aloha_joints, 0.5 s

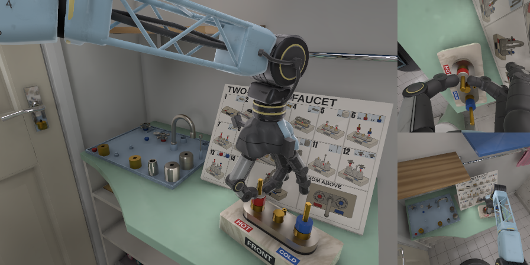R joints 9 18 -16 87 5 75 0, 664 -236 919, 0 0 -100, 90 -43 0, 15, tips 0 -22 158, 30 100 174, 0 17 160, -30 100 174. Torso joints 172. Camera 249 -393 1250, 72 56 -40, 61 -79 -1
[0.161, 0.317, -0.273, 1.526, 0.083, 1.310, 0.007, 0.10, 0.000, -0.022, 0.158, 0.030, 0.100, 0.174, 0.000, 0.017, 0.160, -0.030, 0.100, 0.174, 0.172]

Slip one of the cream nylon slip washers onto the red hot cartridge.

[0.161, 0.318, -0.273, 1.525, 0.082, 1.311, 0.007, 0.11, 0.000, -0.023, 0.158, 0.030, 0.100, 0.174, 0.000, 0.018, 0.160, -0.030, 0.100, 0.174, 0.171]
